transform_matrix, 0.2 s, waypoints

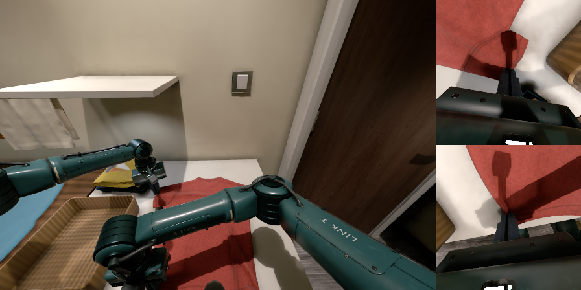R 251 157 27, -1 -5 -100, 4 -100 5, 4. L 540 245 31, 2 -4 -100, -37 93 -4, 2. Base. Head -1 31. Camera 119 -2 507, 85 -2 -52, -2 -100 0
right matrix: 0.999 0.044 -0.013 0.251 0.043 -0.998 -0.046 0.157 -0.015 0.045 -0.999 0.027; gripper: 0.004
left matrix: -0.929 -0.369 0.015 0.540 -0.369 0.929 -0.038 0.245 0.000 -0.041 -0.999 0.031; gripper: 0.002
base: 0.000 0.000 0.000
head: -0.020 0.548

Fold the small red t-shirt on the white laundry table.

right matrix: 0.999 0.044 -0.013 0.252 0.044 -0.999 -0.033 0.155 -0.015 0.032 -0.999 0.029; gripper: 0.001
left matrix: -0.934 -0.357 0.015 0.540 -0.357 0.933 -0.034 0.238 -0.002 -0.037 -0.999 0.037; gripper: 0.001
